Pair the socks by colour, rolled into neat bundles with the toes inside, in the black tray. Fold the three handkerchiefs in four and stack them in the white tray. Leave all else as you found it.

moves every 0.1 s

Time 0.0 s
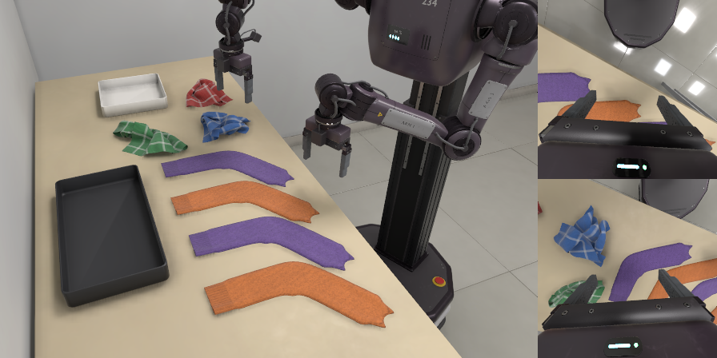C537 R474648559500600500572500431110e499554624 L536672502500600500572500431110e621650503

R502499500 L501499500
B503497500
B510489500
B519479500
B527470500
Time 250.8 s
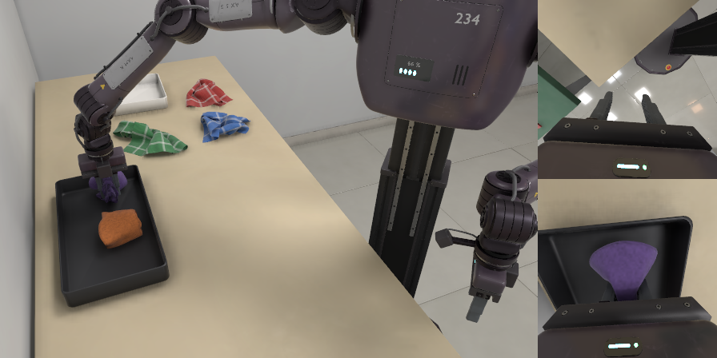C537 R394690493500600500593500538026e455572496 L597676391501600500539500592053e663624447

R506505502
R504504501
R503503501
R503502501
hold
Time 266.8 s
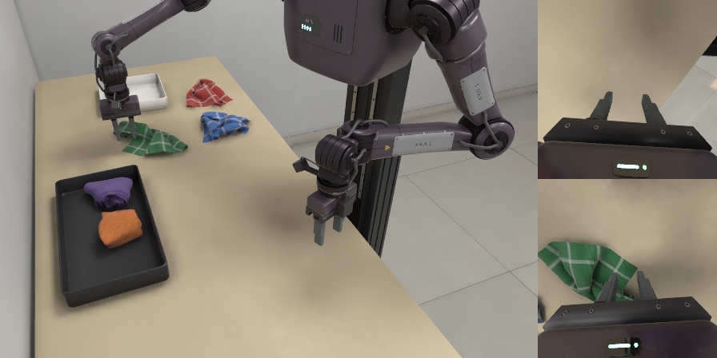C537 R389684557500600500405500469034e447583590 L532676440501600500573500568053e616623464

R503499466500497500500 B494486483
R503499466500497500500 B494485483
R503499466499496500500 B494485482
R504499465500496500500 B495485482
R504499464500497500500 B495485481
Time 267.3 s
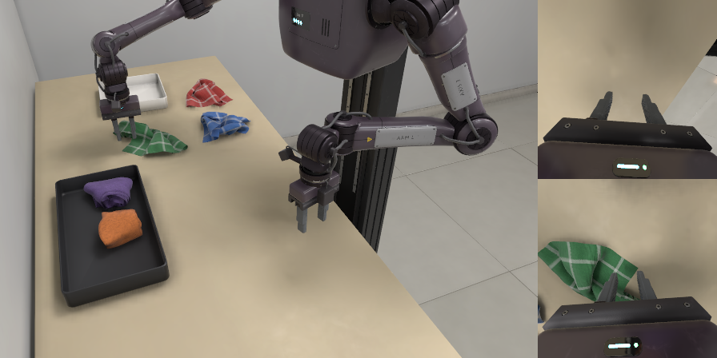C537 R389684557500600500405500469034e446590597 L524676449501600500577500564053e609623468

R503499463500497500500e496516479 B494484481
R503499464500496500500 B494484481
R504499464500496500500 B494484482
R504499464500496501500 B494484481
R503499463500496501500 B494484481
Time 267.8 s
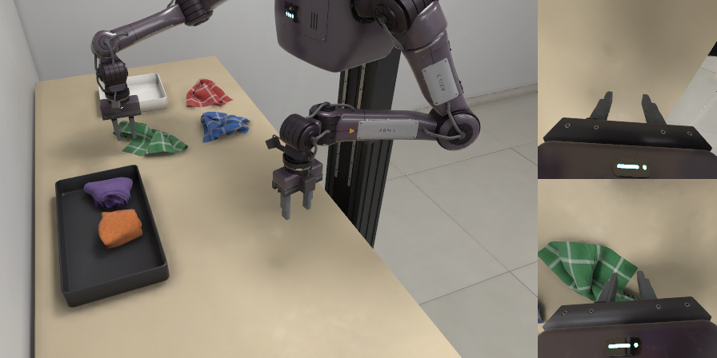C537 R389684558500600500405500469034e445597602 L515676461501600500582500557053e602623473

R503499463500496500500 B494485481
R503499463500497500500 B494485482
R503499464500497500500 B494485482
R503499465500496500500 B494485482
R503499466500496500500 B494485482
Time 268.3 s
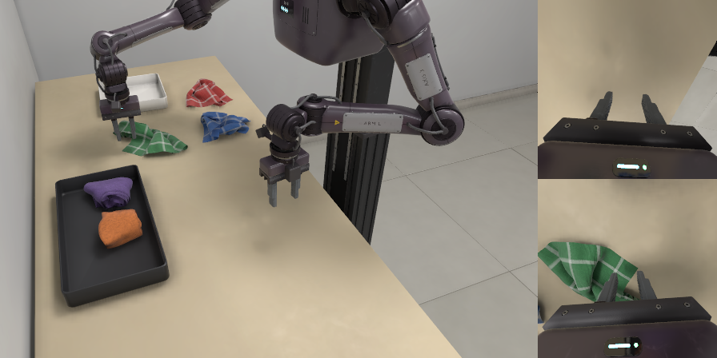C537 R389684557500600500405500469034e443601605 L508676472501600500586500551053e595623478

R504498466500497500500 B495485482
R503498467500497500500 B495485483
R503499468500497500500 B495486484
R503499469499497501500 B495487484
R503499470499497501500e497504477 B495488485
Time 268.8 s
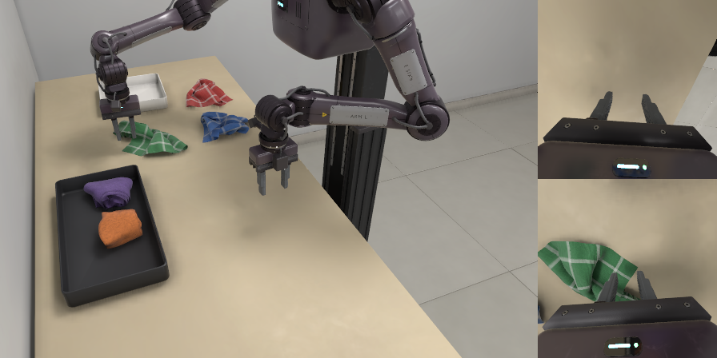C537 R389684558500600500405500470034e442602608 L502676482501600500589500546053e590623483

R503499472500497500500 B495488486
R503499473500497500500 B495488486
R502499474500497500500 B496489486
R502499476500498500500 B496490487
R502499478500498500500 B497490489
